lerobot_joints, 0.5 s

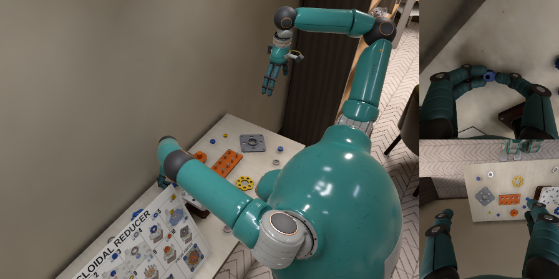R joints 8 131 25 108 135 -93 -58, 328 -336 390, 0 0 -100, 0 100 0, 126, tips 0 -75 146, 12 74 147, -12 74 147. L joints 106 16 -124 53 -51 55 -88, 561 28 -1, 1 1 -100, -67 -74 -2, 12, tips 0 18 129, 12 -11 131, -12 -12 131. Torso joints 472. Base. Camera -83 642 1082, 43 -59 -69, -82 -58 -2
{"right_j1.pos": 8.1, "right_j2.pos": 131.0, "right_j3.pos": 25.3, "right_j4.pos": 107.9, "right_j5.pos": 135.1, "right_j6.pos": -93.3, "right_j7.pos": -57.7, "right_grip.pos": 100, "right_thumb_x.pos": 0.0, "right_thumb_y.pos": -74.9, "right_thumb_z.pos": 145.6, "right_index_x.pos": 11.5, "right_index_y.pos": 73.6, "right_index_z.pos": 146.7, "right_middle_x.pos": -11.5, "right_middle_y.pos": 73.6, "right_middle_z.pos": 146.7, "left_j1.pos": 106.1, "left_j2.pos": 16.2, "left_j3.pos": -123.9, "left_j4.pos": 53.2, "left_j5.pos": -51.4, "left_j6.pos": 54.8, "left_j7.pos": -87.9, "left_grip.pos": 10, "left_thumb_x.pos": 0.0, "left_thumb_y.pos": 17.8, "left_thumb_z.pos": 129.3, "left_index_x.pos": 11.5, "left_index_y.pos": -11.2, "left_index_z.pos": 131.0, "left_middle_x.pos": -11.5, "left_middle_y.pos": -11.8, "left_middle_z.pos": 130.9, "t1.pos": 472.3, "forward.pos": 0.0, "left.pos": 0.0, "turn_left.pos": 0.0}

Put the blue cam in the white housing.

{"right_j1.pos": 8.2, "right_j2.pos": 131.0, "right_j3.pos": 25.3, "right_j4.pos": 107.9, "right_j5.pos": 135.0, "right_j6.pos": -93.3, "right_j7.pos": -57.6, "right_grip.pos": 100, "right_thumb_x.pos": 0.0, "right_thumb_y.pos": -74.9, "right_thumb_z.pos": 145.6, "right_index_x.pos": 11.5, "right_index_y.pos": 73.6, "right_index_z.pos": 146.8, "right_middle_x.pos": -11.5, "right_middle_y.pos": 73.6, "right_middle_z.pos": 146.8, "left_j1.pos": 112.3, "left_j2.pos": 20.5, "left_j3.pos": -123.1, "left_j4.pos": 60.4, "left_j5.pos": -50.8, "left_j6.pos": 56.5, "left_j7.pos": -83.3, "left_grip.pos": 0, "left_thumb_x.pos": 0.0, "left_thumb_y.pos": 13.8, "left_thumb_z.pos": 128.3, "left_index_x.pos": 11.5, "left_index_y.pos": -9.3, "left_index_z.pos": 130.0, "left_middle_x.pos": -11.5, "left_middle_y.pos": -9.8, "left_middle_z.pos": 129.2, "t1.pos": 472.3, "forward.pos": -0.1, "left.pos": 0.2, "turn_left.pos": 0.0}
